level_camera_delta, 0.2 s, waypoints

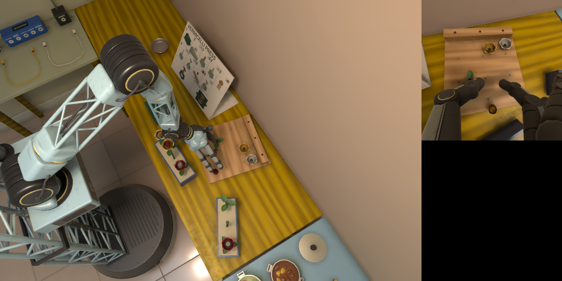R -40 1271 514, 58 81 2, 12 -7 -99, 30, tips 0 -28 176, 30 125 157, 0 26 178, -30 119 162. Base. Camera 1401, -4 92 39, 100 4 0

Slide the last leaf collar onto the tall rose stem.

R503525540499501500501t500500500m500500500r500504496 B500500500
